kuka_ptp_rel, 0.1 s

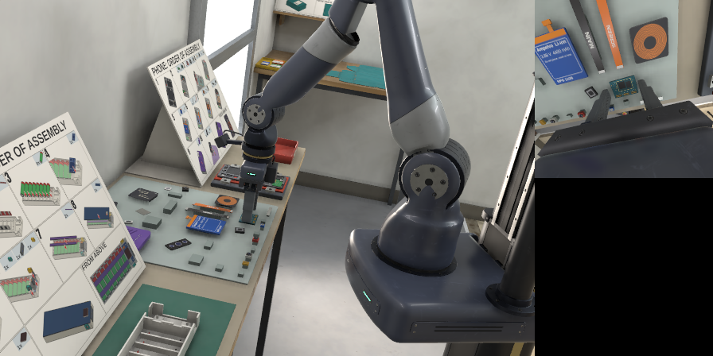R joints 35 34 110 0 36 -17, 349 -201 22, 0 0 -100, -31 -95 0, 52. Torso joints 525. Base. Camera 589 927 584, -21 -90 -39, -98 17 14

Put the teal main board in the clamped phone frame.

PTP_REL {A1 -0.10, A2 -0.01, A3 -0.01, A4 -0.29, A5 0.08, A6 0.39}
